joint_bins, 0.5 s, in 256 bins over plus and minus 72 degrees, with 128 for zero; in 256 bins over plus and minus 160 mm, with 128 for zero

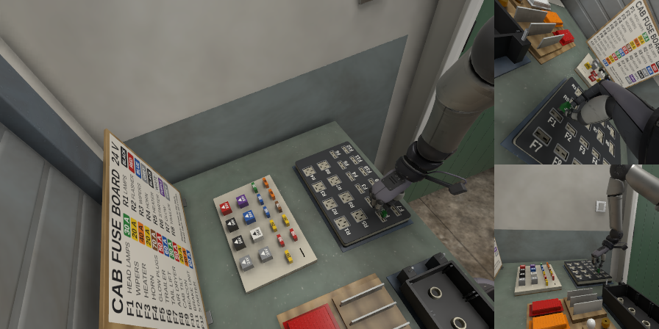R joints 132 22 -45 135 -56 55 14, 303 -351 80, 0 0 -100, 100 -1 0, 0, tips 13 31 105, 13 48 106, 5 38 54, -9 36 48. Torso joints 825. Base. Camera 619 -99 737, -7 -64 -77, -93 32 -19

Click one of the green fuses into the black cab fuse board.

126 129 129 127 129 129 127 0 128 128 128 128 128 128 128 128 128 128 128 128 128 128 128 128
